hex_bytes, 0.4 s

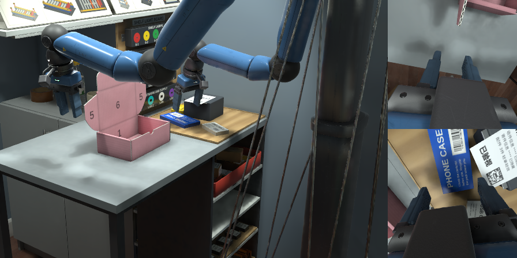R -18 539 1786, -14 96 24, 77 -4 64, 87. L -356 457 1427, 9 99 13, 87 -2 -50, 41. Base. Camera 627, 1 33 94, 100 -2 0

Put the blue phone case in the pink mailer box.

6788498A9885984807000800800800800800800919800800800
